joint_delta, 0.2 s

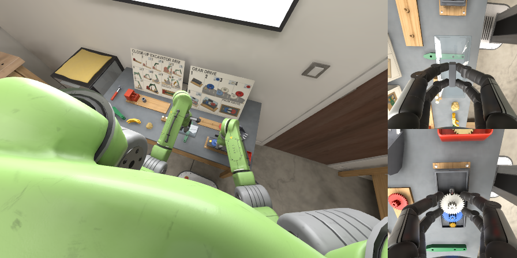R joints -27 -27 63 52 147 106 -10, 397 -38 61, 0 0 -100, -100 -5 0, 31, tips 19 -24 146, 18 23 147, -18 27 146, -18 -27 146. L joints 0 -32 53 88 54 -141 57, 384 199 156, 0 0 -100, -100 -4 0, 7, tips 18 11 146, 18 -12 146, -18 -11 146, -18 12 145. Torso joints 842. Base. Camera 88 23 866, 39 16 -91, 38 -93 0

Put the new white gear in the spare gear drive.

R500493512505493513494527t499488500i500516500m500518500r500483500 L500499501501500499500493t501470482i501543467m501542471r501459470 B500500500
